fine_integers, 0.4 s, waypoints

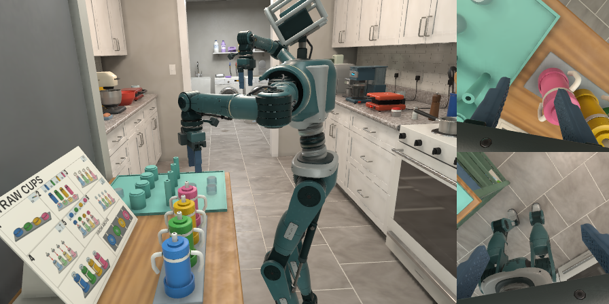R 316 -156 371, 0 0 -100, 0 -100 0, 110. L 281 440 175, 0 1 -100, -74 68 0, 54. Base. Camera -205 1281 522, 38 -87 -30, -92 -39 -3
31601,-15644,37114,-31402,11,31,11000,28092,44043,17452,-12638,28731,77,5407,0,0,0

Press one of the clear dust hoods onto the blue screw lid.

31609,-15627,37116,-31400,10,34,11000,29933,31322,9141,-15283,27368,-26,5407,3,-1,1
